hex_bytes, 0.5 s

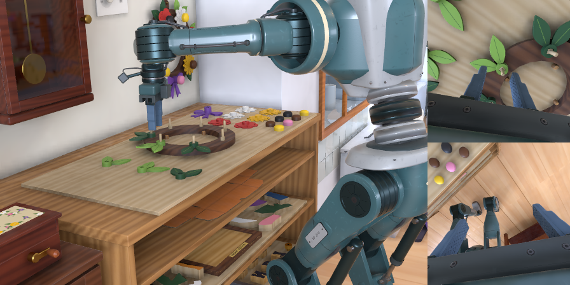R 416 220 1820, 0 100 0, 82 0 57, 110. L -179 399 1570, -2 100 1, 25 0 97, 40. Base. Camera 492, -1 28 96, 100 4 0

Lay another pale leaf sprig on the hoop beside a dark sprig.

800800800800800800000AE040E8918009537F4A1E800800800
